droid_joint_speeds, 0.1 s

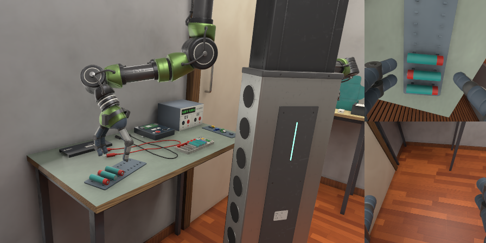R joints 72 -17 107 60 -81 34, 339 -532 218, 58 -50 -65, -65 -76 0, 126, tips 0 -75 146, 12 74 147, -12 74 147. L joints 92 -7 87 -28 -110 -45, 20 491 75, 0 0 -100, -64 -77 0, 74, tips 0 46 145, 12 -45 147, -12 -45 146. Torso joints 828. Base. Camera -778 481 404, 93 -24 -27, -24 -97 5

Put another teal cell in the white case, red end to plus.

[0.00, 0.00, 0.01, 0.00, 0.00, 0.00, 0.00, 0.000, 0.000, 0.000, 0.000, 0.000, 0.000, 0.000, 0.000, 0.000, -0.01, 0.08, -0.36, 0.05, 0.24, 0.15, 0.41, 0.000, 0.000, 0.000, 0.000, 0.000, 0.000, 0.000, 0.000, 0.000, 0.000, 0.000, 0.000, 0.00]
